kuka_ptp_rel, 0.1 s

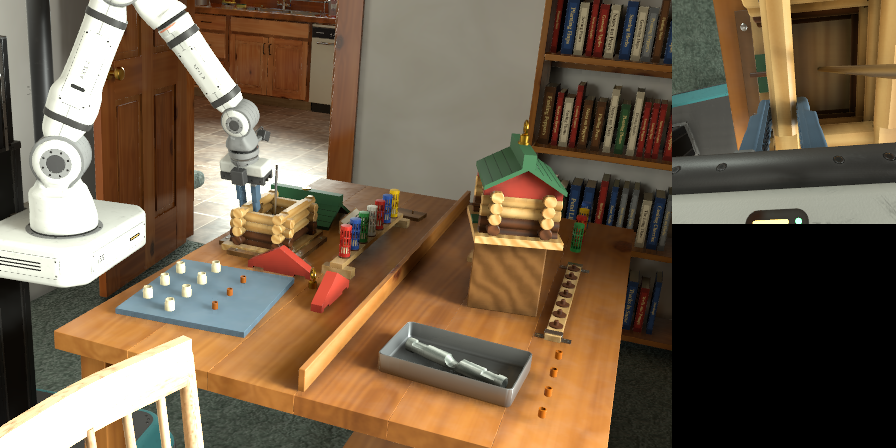R joints -21 14 129 26 31 97, 429 193 96, 4 25 -97, 99 -13 0, 24. Torso joints 417. Base. Camera 1018 -1492 654, -21 93 -32, 97 24 6

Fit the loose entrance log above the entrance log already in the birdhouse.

GRIP(0.5)
